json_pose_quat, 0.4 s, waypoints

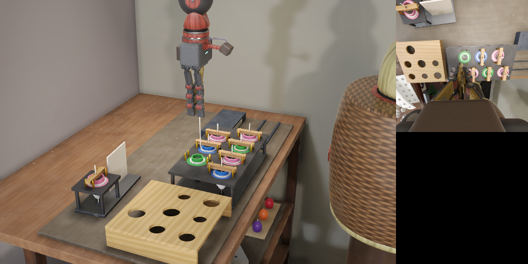R 533 119 238, 0 -1 -100, 0 -100 1, 1. Base. Camera 89 1158 687, 36 -84 -41, -92 -39 0
{"arm": {"position": [0.533, 0.119, 0.238], "rotation": [0.004, 1.000, 0.001, -0.002], "gripper": 0.001}, "base": [0.000, 0.000, 0.000]}

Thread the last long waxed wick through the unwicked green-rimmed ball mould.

{"arm": {"position": [0.529, 0.168, 0.218], "rotation": [-0.001, 1.000, 0.000, -0.003], "gripper": 0.000}, "base": [0.000, -0.001, -0.001]}
